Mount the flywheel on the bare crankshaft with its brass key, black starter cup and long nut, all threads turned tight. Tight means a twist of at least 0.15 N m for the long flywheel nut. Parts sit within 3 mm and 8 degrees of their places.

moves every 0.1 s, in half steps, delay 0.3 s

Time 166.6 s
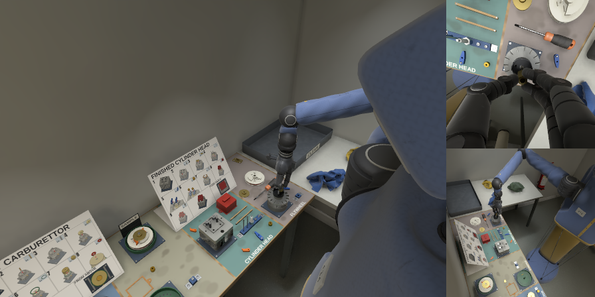C536 R561726482501600501551499586004t500485676i515512678m485512678e657599458

hold
R501498496
hold
hold
R502498497
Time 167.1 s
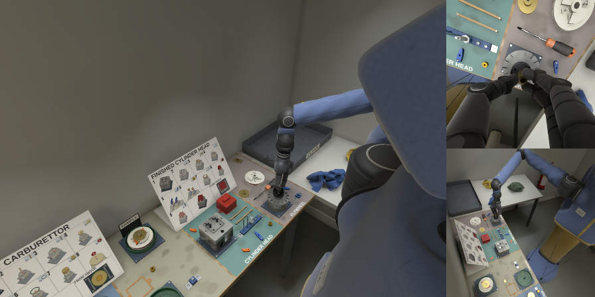C536 R560728483501600501545499589004t500485676i515512678m485512678e655600459

R502502497
R501504498500498500500
R501504498
R499504497
R501504496
R502504497
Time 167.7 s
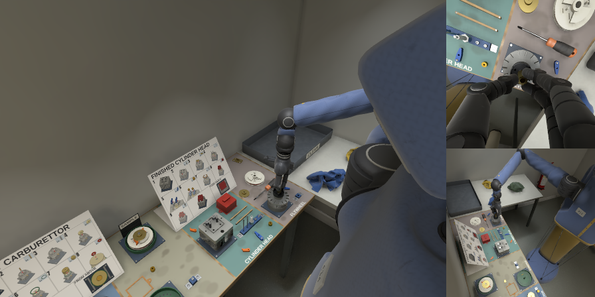C536 R560729483501600501544499590004t500485676i515512678m485512678e655600460

R501504498
R501504498499500502500
R501504498
hold
hold
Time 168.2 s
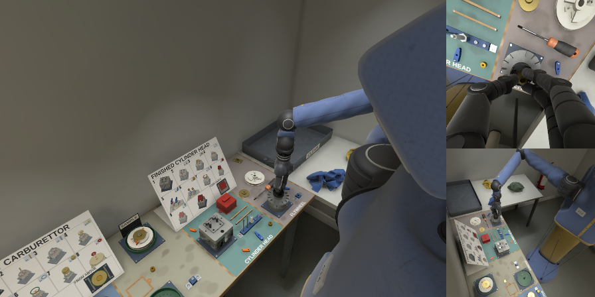C536 R560732483500600501544499590004t500485676i515512678m485512678e654600460

R501502498500540500500t500513495i500490496e500508500
R501502498499580502500t500512495i500491496m500490496
R501500498499594502500t500511496i500492497m500491497e501508498
R501500498497594501500
R501500498497594501500t500511496m500492497e500508500
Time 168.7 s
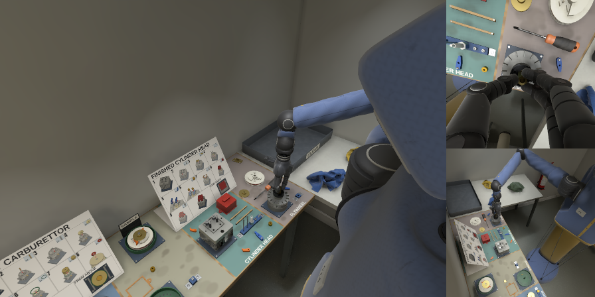C536 R560732483500600501561499579004t500485676i515511678m485512678e654600460

R502502497500596500500i500493497
R502500497500596500500t500510496e501510498
R502500497499594502500
R502502497499594502500e501508498
R502500497500594500500
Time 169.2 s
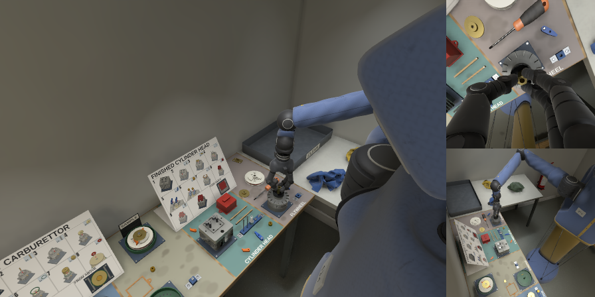C536 R559732483500600500600500502004t500485677i515511678m485512678e655602460

R502500497500596500500e504510498
R502500497499596502500
R503500495497594501500e501510498
R503500495497594501500i500494498m500493497
R502500494500596500500e501510498
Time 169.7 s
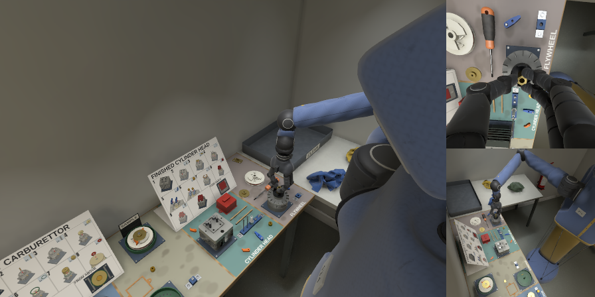C536 R560732484500600501565501424004t500484677i515511678m485511678e655604459

R502500494500596500500
R501500496499594502500e498510499
R501500496499594502500
R502500494499594502500e502512497
R502500494499594502500
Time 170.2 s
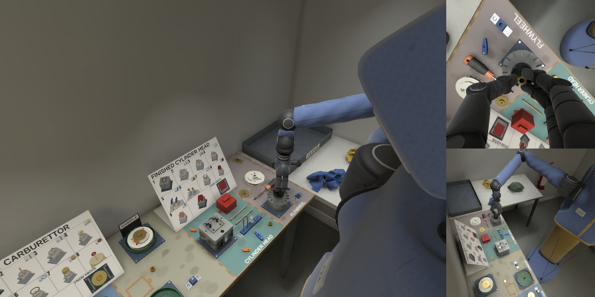C536 R560732484500600501482501402004t500484677i515511678m485511678e656606458

R501500496497594501500e501510498
R501500496497596501500
R499500494500594500500e501512498
R499500494500594500500
R499500494499596502500e502512497
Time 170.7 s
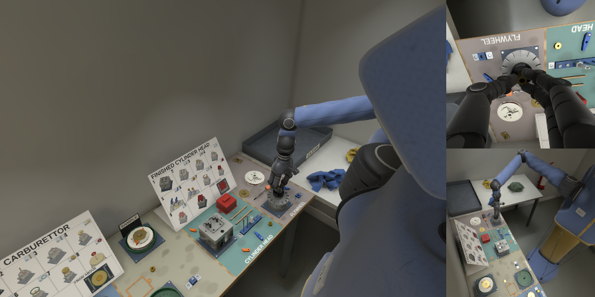C536 R561732484500600500413500451004t500484677i515511678m485512678e657608457

R499500494499596502500
R498500496499594502500e501508498
R498500496499594502500e502514497
R498500496499596502500
R499500497500596500500e501512498
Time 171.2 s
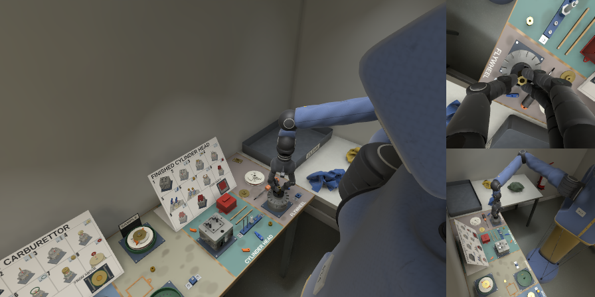C536 R561732483500600500407500537004t500484676i515511678m485512678e658610457

R499500497500594500500
R499500497499594502500e498508499
R498500499499588502500e498510499
R499500497500556500500
R501500498500522500500
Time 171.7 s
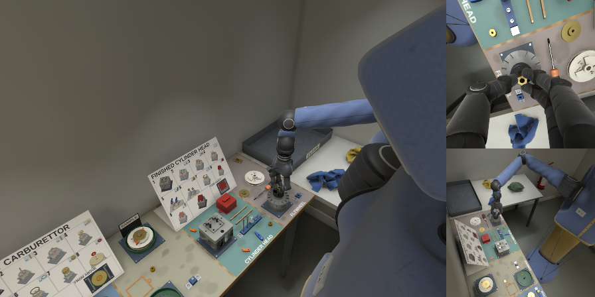C536 R560732483500600500470500595004t500484676i515511678m485512678e658613456

hold
hold
R501498498500498500500t500506498i500497499m500497499
R501498498500494500500t500499500i500499500m500499500e494488506
R501498498500492500500t500498500i500501500m500501500e496478507
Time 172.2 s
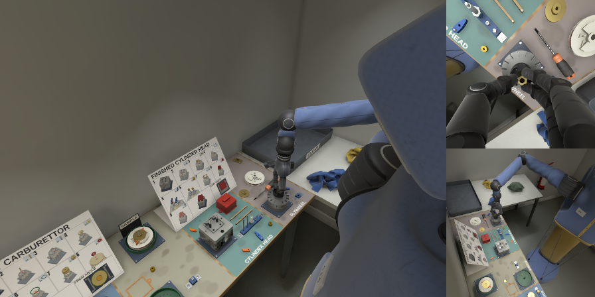C536 R560732483500600500503500600004t500484676i515511678m485512678e658614456

R502498497501488498500t500497500i500503500m500503500e499482504
R502498497501472498500t500497500i500505500m500505500
R502496497500454500500t500494500i500510500m500509500
R504496498500432500500i500510500m500510500e503492499
R504496498502414501500t500498500i500506500m500507500
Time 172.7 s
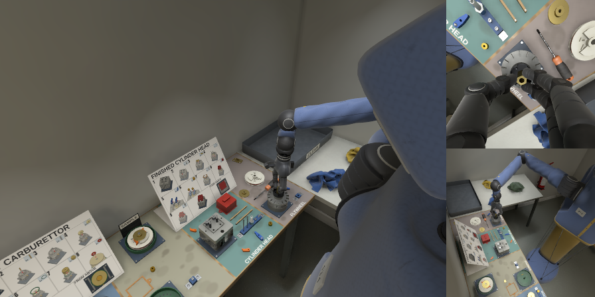C536 R560732483500600500494500600009t500481677i515513678m485513678e658611457

R504496498503406499500i500502500m500503500e500494500
R504496498501404498500m500500501
R500496500500404500500m500499500e499494502
R500496500500406500500
R502498501503406499500m500499500e499492502
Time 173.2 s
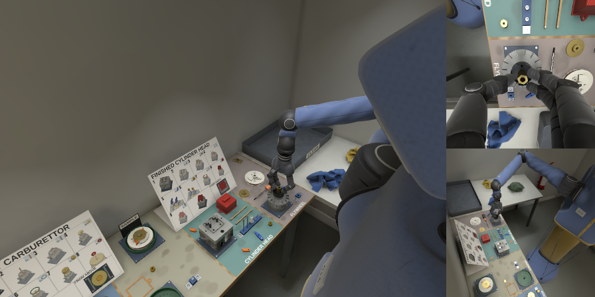C536 R561732483500600500429500570023t500477677i515522678m485523678e658608457

R502498501503404499500
R501496498501404498500e495496504
R498496499501406498500
R497496501502406501500e496494502
R497496501500404500500
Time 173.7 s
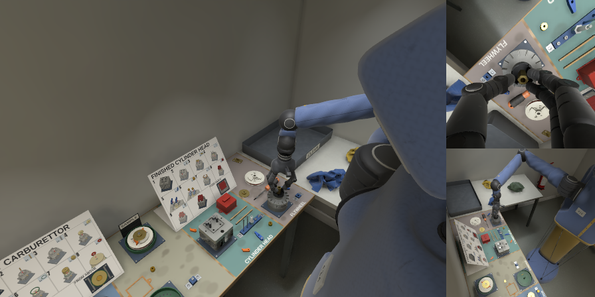C536 R561732484500600500401500487022t500477677i515522678m485522678e657606458

R498498499501406498500e494494506
R497498498503406499500
R497496498503406499500e495494504
R498496496501404498500
R497496498500404500500e495494504
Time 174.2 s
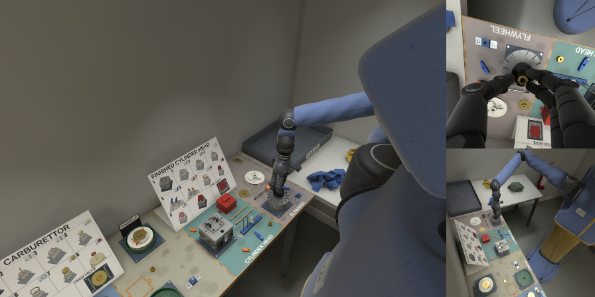C536 R561732484500600500448500415022t500477677i515522678m485522678e656604459

R498496496500406500500
R498496496503406499500e496496502
R496496495503406499500
R497498493500406500500e496498502
R499498494500404500500
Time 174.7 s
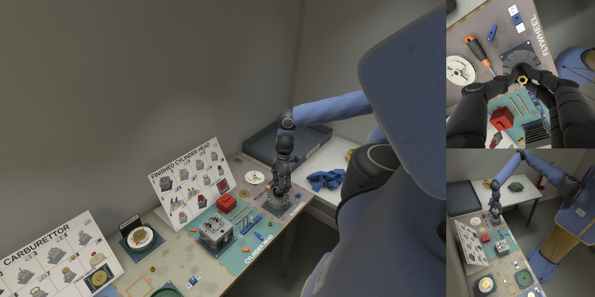C536 R560732484500600500535500406022t500477677i515522678m485522678e654601460

R499498494503406499500e496494502
R500498493503406499500
R500496493500404500500e497494501
R500496493500404500500
R501498496503406499500e500496500
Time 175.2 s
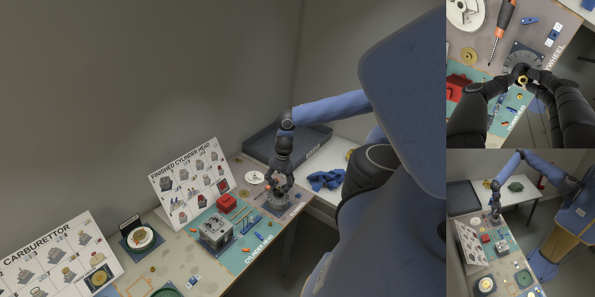C536 R559732484500600500595500469022t500477677i515522678m485522678e653600461

R502498494501424498500
R501496496500462500500
R501496498
hold
R502498497500500500500
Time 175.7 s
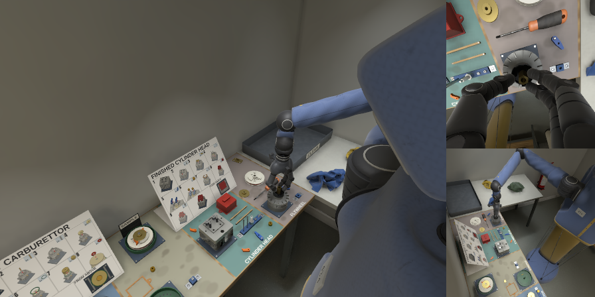C536 R559732483500600500589500546022t500477677i515522678m485522678e653598461

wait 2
R499496497500502500500t500506500i500495500m500495500
R499496497500506500500
R501496498500512500500i500495500m500495500
R501498498500520500500t500506500i500495500m500495500
R499498497500534500500t500505500i500494500m500495500e501506498
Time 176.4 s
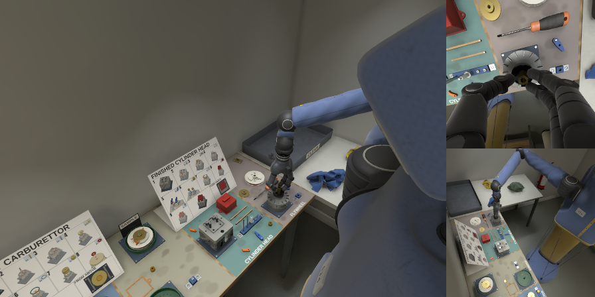C536 R559732483500600500588500547020t500478677i515521678m485521678e653598461

R499496497500550500500t500505500i500494500m500494500
R500496500500568500500t500500499i500493499m500500499
R500498500500584500500i500492499e501510498
R500498500499594502500t500500499i500492499m500501499
R500498500499594502500i500492499
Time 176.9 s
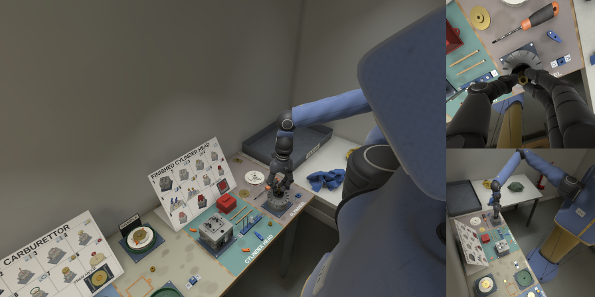C536 R559732483500600500599500515008t500485678i515516679m485515679e653599461

R501498498500594500500t500503499i500495498m500498499e500506500
R501498498500594500500t500507498i500494497m500495499
R501498498499594502500t500510496i500491496m500493498e502512497
R501498498499594502500t500511495i500490495
R502496497499594502500t500511496i500489496m500493498e505506496
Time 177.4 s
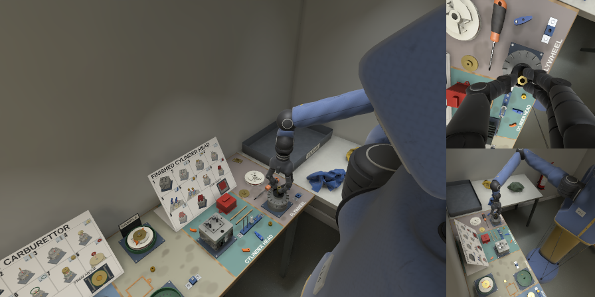C536 R559732484500600500581500441009t500483677i515513680m485516678e654600461

R502496497499594502500
R502496497499594502500e502510497
R502496497500594500500
R502496497500594500500e505512496
R502496494499594502500
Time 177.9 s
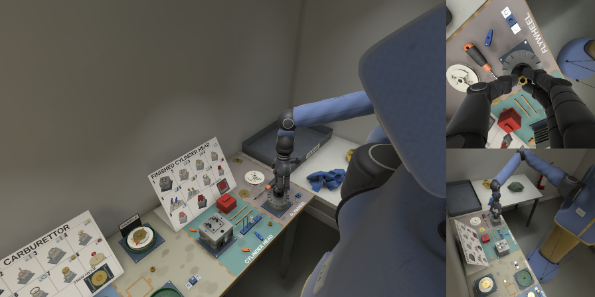C536 R560732484500600500505500400006t500485677i515513679m485514678e655602460

R502496494499594502500e505508496
R502496494499594502500
R502496494499594502500e502508497
R502496494499594502500e502508497
R502496494500594500500e501508498
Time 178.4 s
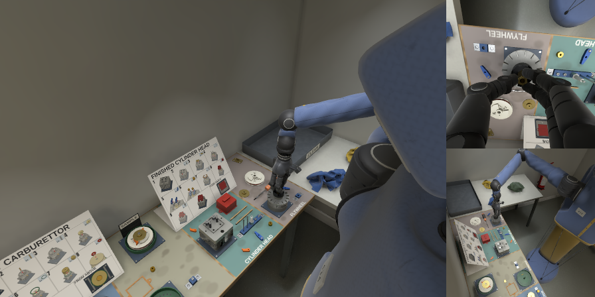C536 R561732484500600500425500434005t500485677i515512679m485514678e656604458

R500496493500594500500e501512498
R499498494499594502500
R499496494499594502500i500492497m500493497e501508498
R499496494499594502500
R499496494499594502500e502512497
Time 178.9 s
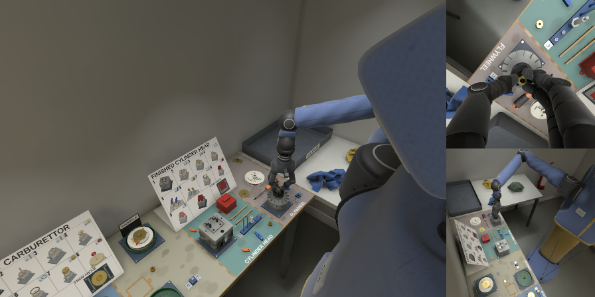C536 R561732483500600501401500517005t500485677i515512679m485514678e657607458

R499496494499594502500
R496496495499594502500e501510498
R496496495499594502500
R498496496500576500500e497512501
R499496497500538500500
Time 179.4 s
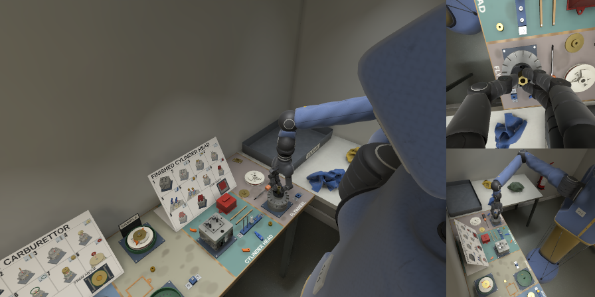C536 R561732482500600500451500587005t500485677i515512679m485514678e658609457

hold
Rt500508496i500493497m500493497
R501496496500500500500t500507497i500494498m500494498
hold
Ri500494497m500494497
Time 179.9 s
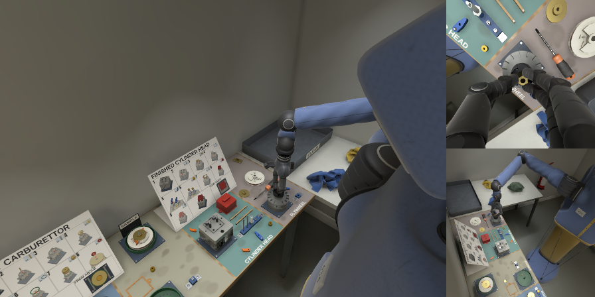C536 R560732482500600500502500600005t500486677i515512679m485514678e658611457

R501496496500498500500t500504498i500496498m500496498
R501496496500496500500t500501500i500499500m500499500e498488503
R501494498500494500500t500498500i500501500m500501500e497480505
R501494498500492500500t500497500i500502500m500503500e494482506
R502496497500482500500t500496500i500503500m500504500e495488504
R502496497500464500500t500493500i500510499m500507500
R502496497500444500500i500510499m500508500
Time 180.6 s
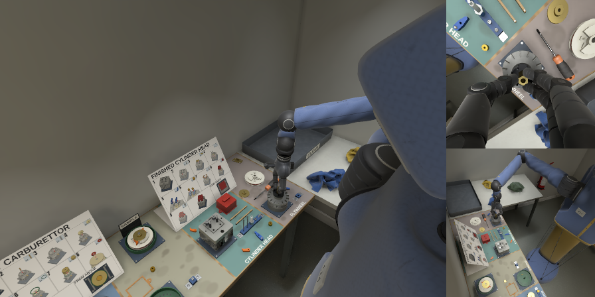C536 R560732482500600500499500600007t500485677i515514680m485515678e657608457

R504496498501424498500t500496500m500507500e499494502
R503496499503410499500i500502500m500502500
R502496501502406501500i500499500m500498500e501496498
R503498499500406500500i500498500
R504498501501406498500e495492504
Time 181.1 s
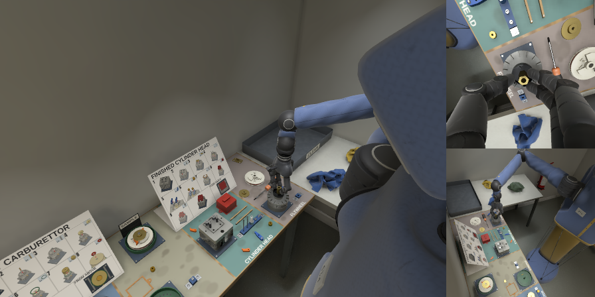C536 R561732482500600500458500591024t500477677i515523678m485524678e657606458

R503496502501404498500i500499500
R500496500501404498500e502496501
R500496500502404501500
R500498500500406500500
R500498500501406498500e494492506
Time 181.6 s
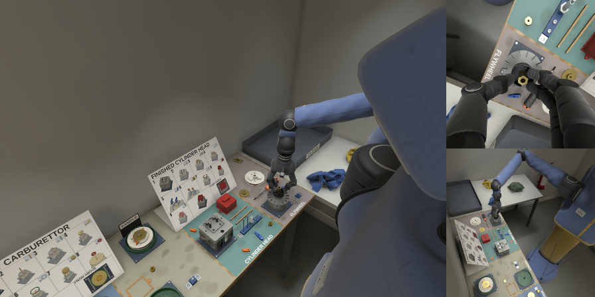C536 R561732483500600500403500524023t500477677i515522678m485522678e656603458

R497498501503406499500
R497496501503406499500e496498502
R498496499501404498500
R498496499501404498500e494492506
R498496499500406500500
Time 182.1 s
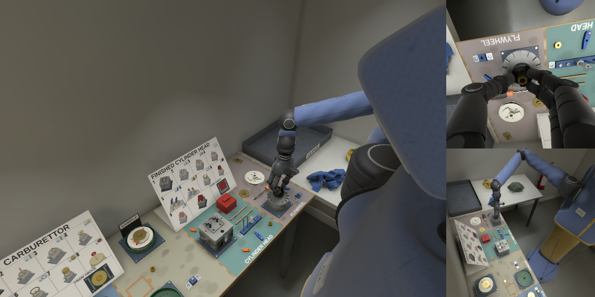C536 R561732484500600500421500439023t500477677i515522678m485522678e655601459

R497496498500406500500e496496502
R498498496503404499500
R498498496503406499500e496494502
R498496496500406500500
R496496495500404500500e498496503
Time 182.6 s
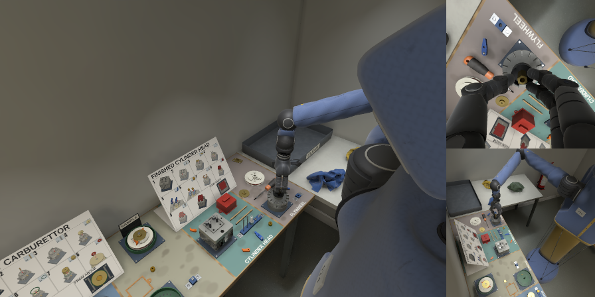C536 R560732484500600500499500400023t500477677i515522678m485522678e654599460

R499498494503404499500
R499498494503406499500e498498503
R500498493501406498500
R500498493500404500500
R500498493500406500500e499496502
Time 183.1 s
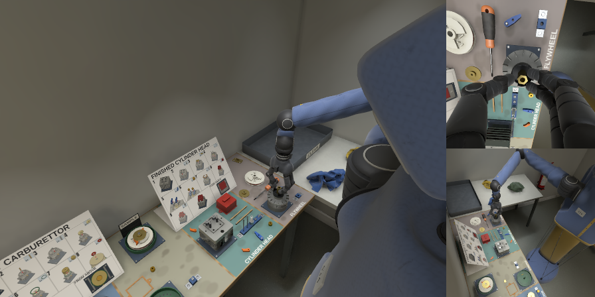C536 R559732484500600500578500438023t500477677i515522678m485522678e653598461

R499498494502406501500
R501496496502408501500e500498500
R503496495501436498500
hold
R499498497500496500500
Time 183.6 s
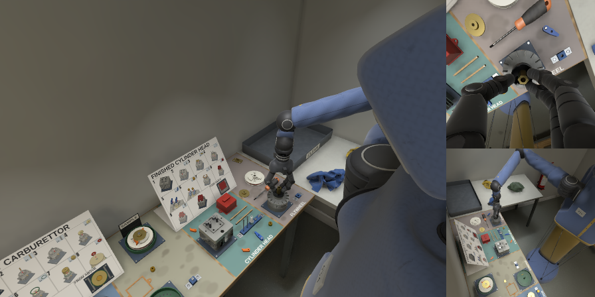C536 R559732483500600500598500522023t500477677i515522678m485522678e652596462

hold
hold
R502496497500504500500t500503500i500497500m500497500
R502496497500506500500t500506500i500494500m500495500
R501498498502512501500m500495500
